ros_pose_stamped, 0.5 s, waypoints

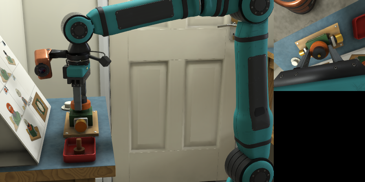R 601 256 952, 0 0 -100, -10 100 0, 59. Camera 245 1360 1344, 16 -94 -30, -99 -16 0
pose: {position: {x: 0.6012, y: 0.2560, z: 0.9522}, orientation: {x: 0.048, y: -0.999, z: 0.000, w: 0.001}}
gripper: {position: 0.0587}

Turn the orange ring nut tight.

pose: {position: {x: 0.6008, y: 0.2562, z: 0.9516}, orientation: {x: -0.538, y: -0.843, z: 0.001, w: 0.001}}
gripper: {position: 0.0489}
